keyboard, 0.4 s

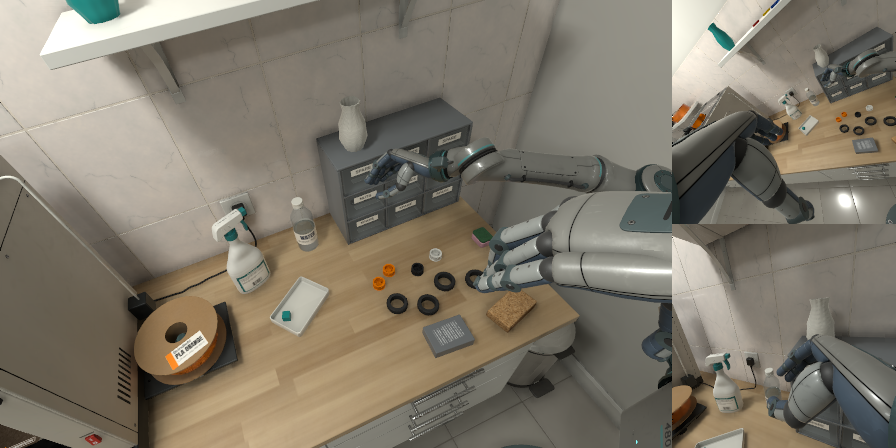R 24 536 603, -75 64 -17, -40 -25 88, 31, tips 15 22 122, 21 68 123, 4 69 123, -12 70 119, -28 72 108. L 154 264 146, 0 100 0, 73 0 -69, 93, tips 15 10 122, 21 -103 119, 4 -105 123, -13 -106 119, -28 -102 98. Camera 861, -9 73 68, 99 12 0

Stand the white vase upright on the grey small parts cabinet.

R> a55 f57 s45 i8 q6 l10 x3 thumb -1 0 2 index 0 4 0 middle 0 2 0
